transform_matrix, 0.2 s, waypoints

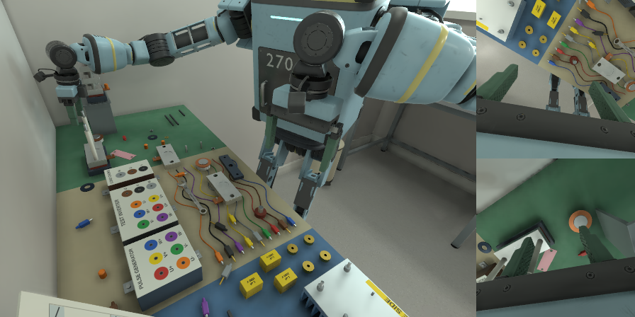R 515 -588 137, 6 -5 -100, -59 -81 0, 70. L 393 180 268, 0 0 -100, 0 -100 0, 110. Base. Camera 791 340 529, -66 -50 -56, -63 78 4
right matrix: 0.807 -0.587 0.061 0.515 -0.585 -0.809 -0.046 -0.588 0.077 0.002 -0.997 0.137; gripper: 0.070
left matrix: 1.000 0.001 0.000 0.393 0.001 -1.000 0.000 0.180 0.000 0.000 -1.000 0.268; gripper: 0.110
base: 0.000 0.000 0.000

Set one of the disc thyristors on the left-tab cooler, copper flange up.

right matrix: 0.600 -0.798 0.054 0.494 -0.795 -0.602 -0.070 -0.605 0.088 -0.001 -0.996 0.119
base: -0.001 0.000 0.000
